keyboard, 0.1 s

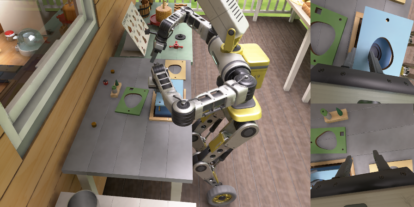R -29 787 1270, -38 93 1, 2 0 100, 58. L 14 857 1041, 3 91 41, 100 0 -9, 35. Base. Camera 956, -1 67 74, 100 2 0

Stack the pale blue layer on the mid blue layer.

L> f2 x35
